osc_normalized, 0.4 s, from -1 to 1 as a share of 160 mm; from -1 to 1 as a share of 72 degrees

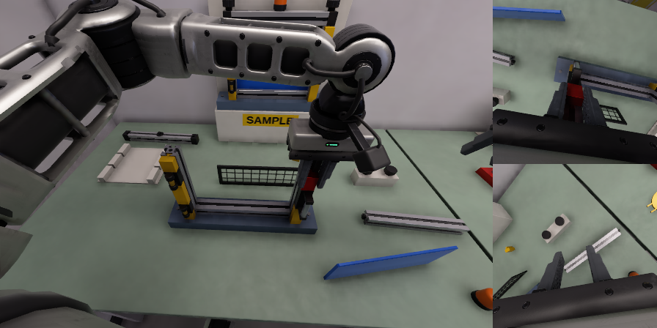R 487 -341 243, 41 0 -91, -30 -95 -13, 37. L 374 -38 202, -1 0 -100, -21 98 0, 25. Base. Head 15 45. Camera 119 21 478, 68 18 -71, 26 -97 0

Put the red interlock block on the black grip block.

[0.000, 0.000, 0.000, 0.000, 0.000, 0.000, 0.13, -0.001, 0.001, -0.004, -0.001, -0.002, 0.000, 0.33, 0.000, 0.000, 0.000, 0.000, 0.000]
